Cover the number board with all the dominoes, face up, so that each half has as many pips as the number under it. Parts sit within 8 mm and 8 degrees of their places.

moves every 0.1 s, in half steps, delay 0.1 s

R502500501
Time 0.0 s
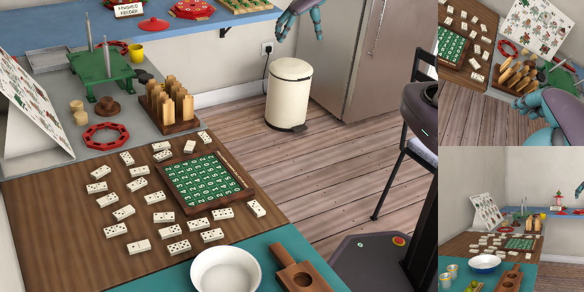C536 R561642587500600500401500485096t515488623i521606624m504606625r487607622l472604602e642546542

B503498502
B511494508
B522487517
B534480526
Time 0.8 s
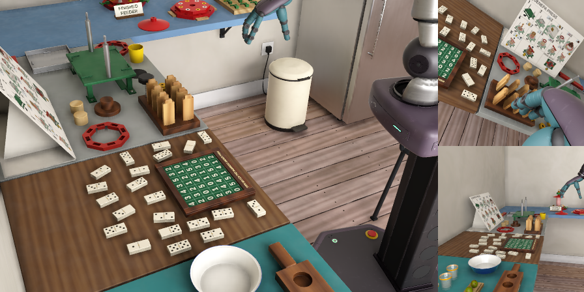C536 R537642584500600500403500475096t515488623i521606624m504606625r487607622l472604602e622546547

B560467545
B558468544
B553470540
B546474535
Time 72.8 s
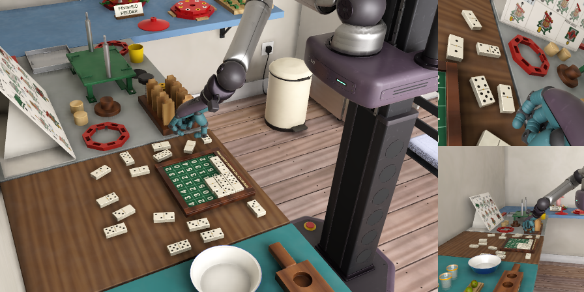C536 R483702545501600501402500518017t517524607i517569607m506543574r490540566l479539560e539609615

R567404514531490487500e485398487
R568404512533490488500e484400482
R558422512527490489500e491420482
R536452507519494493500e492450488
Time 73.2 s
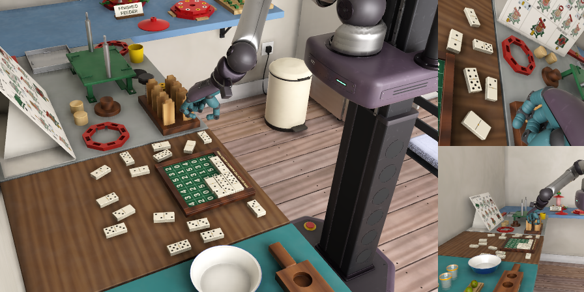C536 R493687548506598517401504513017t517524607i517569607m506543574r490540566l479539560e538594614

Re495478493
R507494501
hold
hold
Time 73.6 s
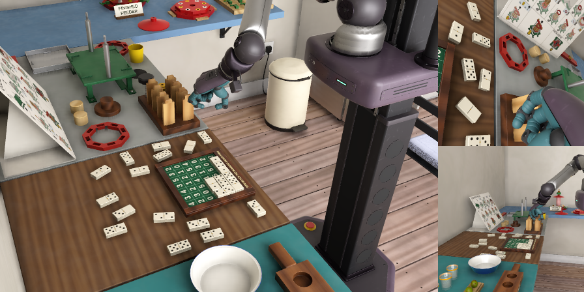C536 R497681549509596525401506511017t517524607i517569607m506543574r490540566l479539560e537588613

hold
hold
R490516497496502502500
R478536495489502504500
R464564491482504506500e502564510
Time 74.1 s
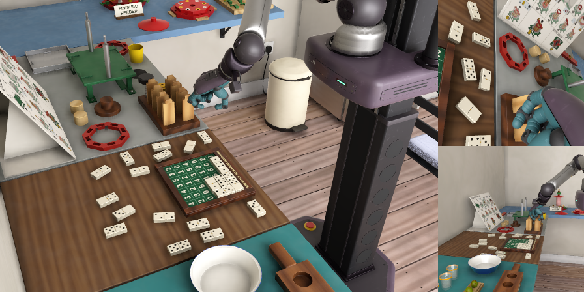C536 R497682549509597524401506511017t517524607i517569607m506543574r490540566l479539560e537588613

R455582489477506509500e508586515
R451592488474508510500
R448592488474510512500
R455582489477508509500e513582506
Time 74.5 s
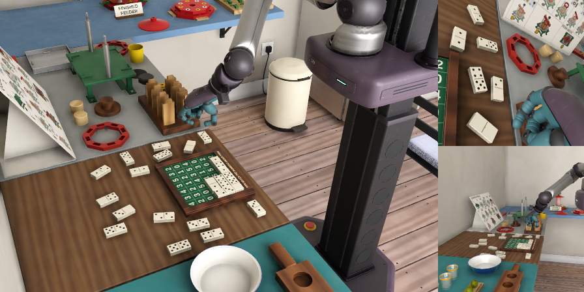C536 R489696546505599511401503514017t517524607i517569607m506543574r490540566l479539560e537601614

R465566492481506510500
R481540495488504505500
hold
hold
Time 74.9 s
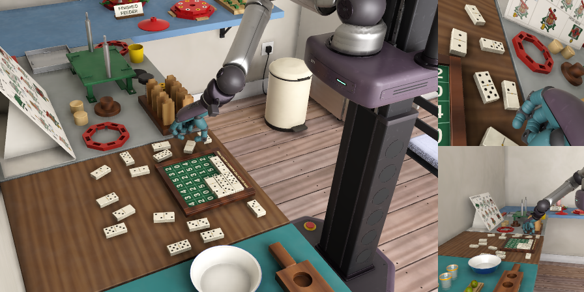C536 R483707545501600500402501518017t517524607i517569607m506543574r490540566l479539560e539613615

R501498498
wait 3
R501480498500500503500
R503460500502500501500
R516444503508506499500e496466502
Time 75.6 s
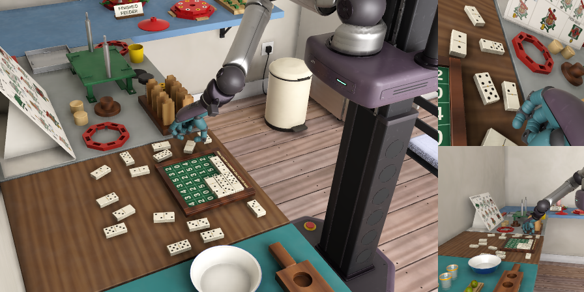C536 R482707545500600500402500518017t517524607i517569607m506543574r490540566l479539560e539613615

R532438506515510494500
R552426507525518489500
R565414510531522484500e459442474
R565416510531522484500
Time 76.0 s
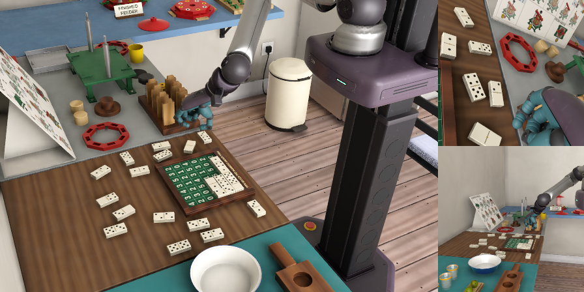C536 R488695546504600509403501525017t517524607i517569607m506543574r490540566l479539560e537606614

R556430508526518485500
R535456505516512490500
hold
hold
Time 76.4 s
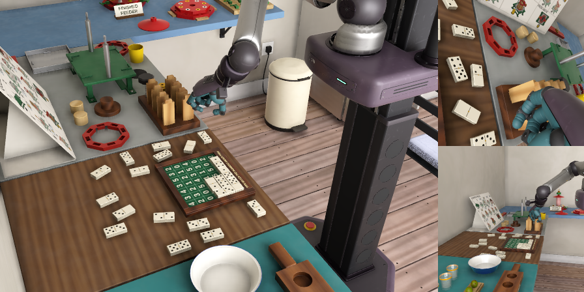C536 R497684548513597521406505535017t517524607i517569607m506543574r490540566l479539560e532598610

hold
hold
R488522498495494503500e506518502
R473550495488488505500e514534511
R452588492477482512500
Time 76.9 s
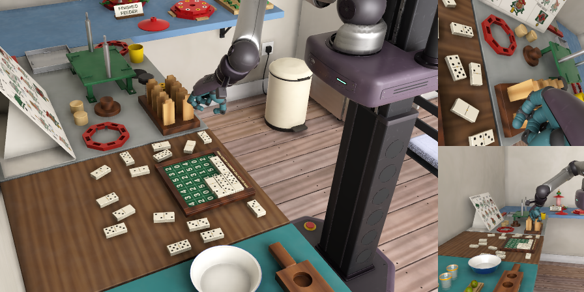C536 R496684548513597522406505534017t517524607i517569607m506543574r490540566l479539560e531598610

R438606490469478516500e536570525
R441606490469478516500e538572523
R451588493473480514500e534562518
R471554494e521542509
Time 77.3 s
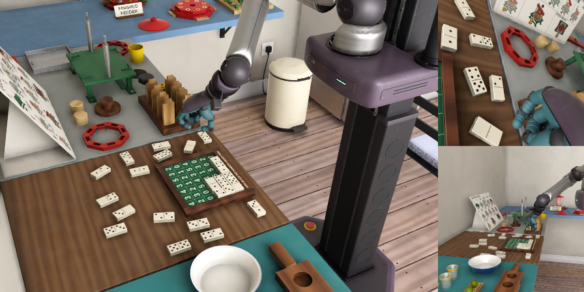C536 R487700546504600508403502523017t517524607i517569607m506543574r490540566l479539560e536608613

R487524497491494505500
hold
hold
hold
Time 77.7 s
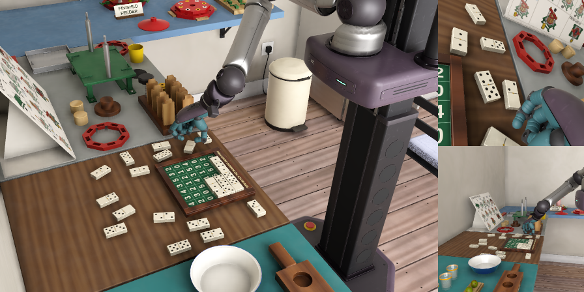C536 R483707545501600501402501517017t517524607i517569607m506543574r490540566l479539560e539613615

R501480498
R503460500
R514444502506506499500e496462502
R532438506515512494500e487462494
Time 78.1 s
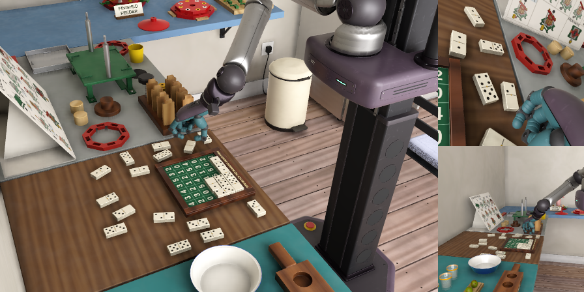C536 R483706545500600500402500517017t517524607i517569607m506543574r490540566l479539560e539611615

R552426507525518489500e471452481
R563414508531522484500
R563414508531522484500
R553430508527518486500e466460472
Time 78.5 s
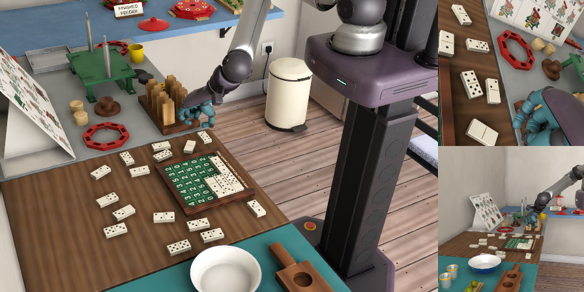C536 R490693546506599511404502526017t517524607i517569607m506543574r490540566l479539560e535603613

R535456505516512490500
R519478503508506494500
hold
hold
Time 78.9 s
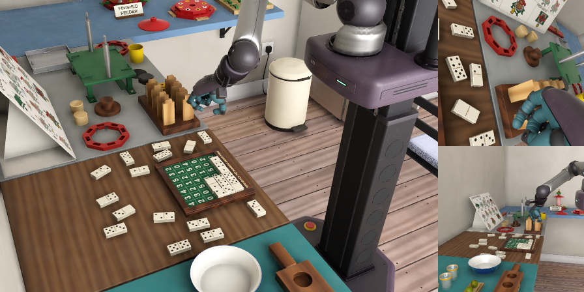C536 R497683548513597522406505535017t517524607i517569607m506543574r490540566l479539560e531598610

hold
R487524497495494503500
R471552494488488508500
R450588492477482512500
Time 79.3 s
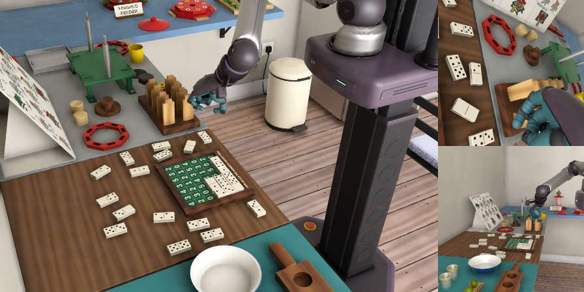C536 R497684548513597522406505534017t517524607i517569607m506543574r490540566l479539560e531598610

R438608490469478516500
R440606491469478516500e539578525
R451588493473482514500e539574522
R471554494482488509500
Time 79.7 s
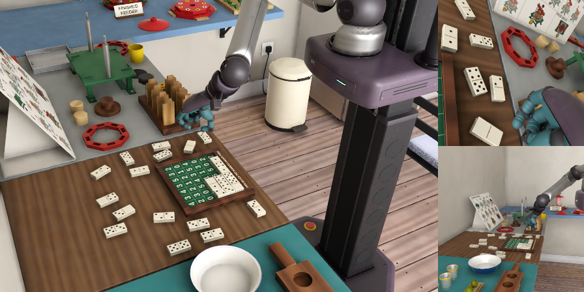C536 R488698546506599510403503525017t517524607i517569607m506543574r490540566l479539560e535606613

hold
hold
hold
R502498501
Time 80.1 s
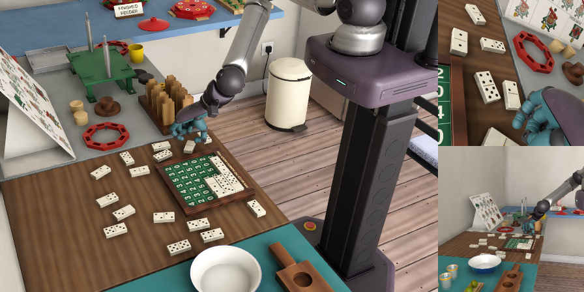C536 R483707545501600500402501517017t517524607i517569607m506543574r490540566l479539560e538613614

R502496501
R502480501500500503500
R503460500
R514446502506506499500e496462502
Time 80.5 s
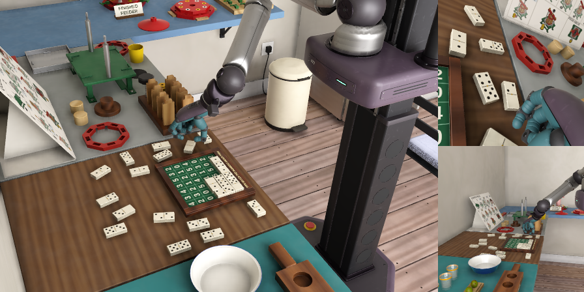C536 R482706545500600500402500518017t517524607i517569607m506543574r490540566l479539560e538612615

R532440503514512493500e487458497
R553426508526518488500e471452481
R565412510531522484500
R565414510531522484500
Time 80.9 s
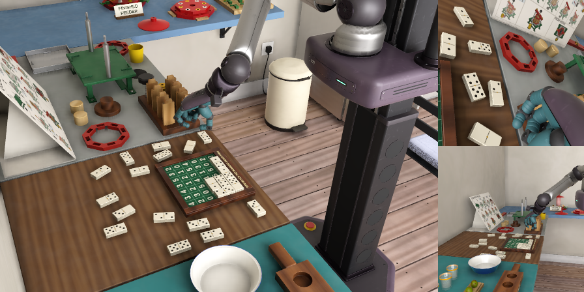C536 R487697546503600507403501523017t517524607i517569607m506543574r490540566l479539560e537605614

R555430509526518485500e469458472
R535456505517512488500
hold
hold
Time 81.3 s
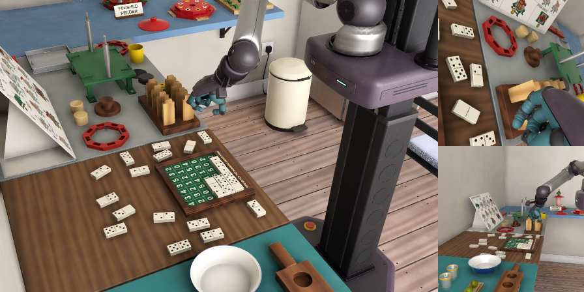C536 R497684548513597522406505535017t517524607i517569607m506543574r490540566l479539560e532597610

hold
hold
R488524495493494505500
R472550493485488508500
R452586492476482514500
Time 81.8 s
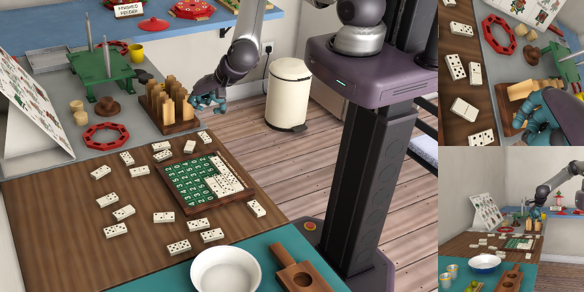C536 R496684548513597522406505534017t517524607i517569607m506543574r490540566l479539560e531597609

R438606490470478517500
R441606490469478516500e538576526
R451588490473480514500e538570523
R471554494e527550515
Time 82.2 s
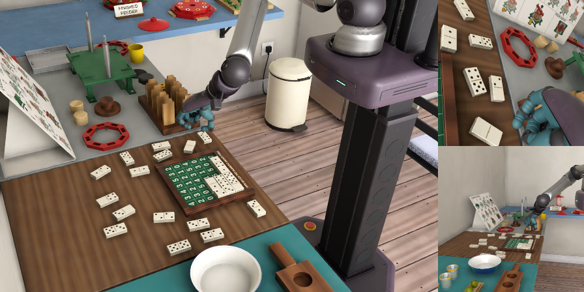C536 R487700546504600508403502523017t517524607i517569607m506543574r490540566l479539560e535606612

R487526497492494506500
hold
hold
R502498501
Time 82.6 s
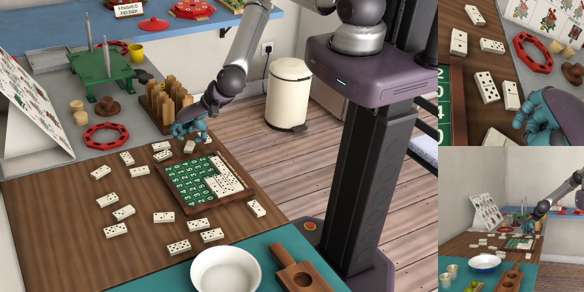C536 R483707545500600501402500517017t517524607i517569607m506543574r490540566l479539560e538612614

R502494501
R502478501498500499500
R503460500
R514446502505506497500e496460502
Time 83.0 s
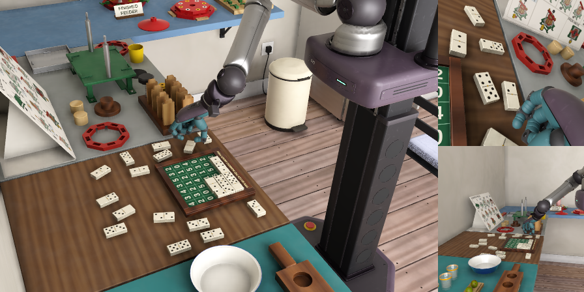C536 R483707545500600500402500517017t517524607i517569607m506543574r490540566l479539560e538612615

R530440504515512494500e485460493
R552426507526518488500e470450480
R565412510532522483500
R565414510531522481500e462442468
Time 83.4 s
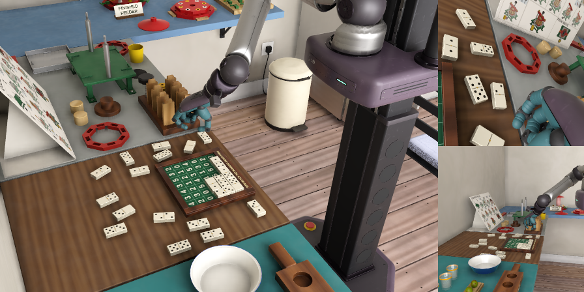C536 R487697546503600506403501523017t517524607i517569607m506543574r490540566l479539560e536604614

R555430509526518485500e470456473
R535456505516512490500
hold
R506494502504502498500
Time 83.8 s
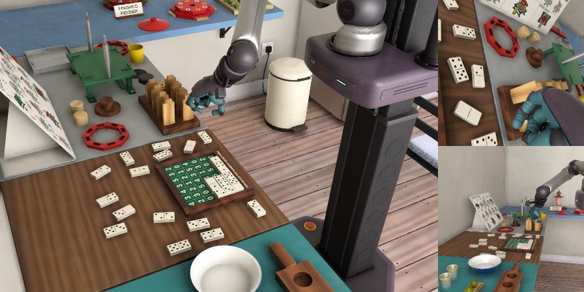C536 R496684548513597521406505534017t517524607i517569607m506543574r490540566l479539560e531596610

R503500500
hold
R498502499
R487522497493494505500
